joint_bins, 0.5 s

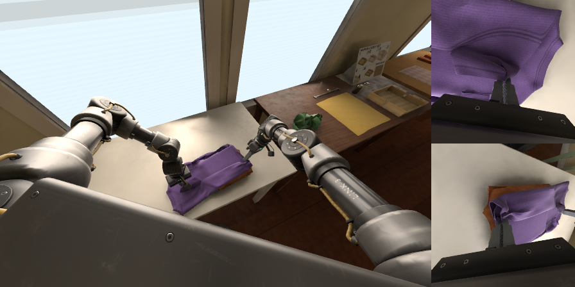R joints 69 -9 -141 20 -40 63 93, 558 -49 69, -37 38 -85, -71 47 52, 3. L joints 69 35 -125 110 -49 -31 -156, 345 258 31, 0 0 -100, -70 71 0, 5. Torso joints 881. Base. Head 14 54. Camera 120 18 787, 56 14 -81, 25 -97 0

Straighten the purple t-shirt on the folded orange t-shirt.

124 124 117 119 141 134 146 7 126 129 128 122 132 130 121 9 128 128 128 128 128 128
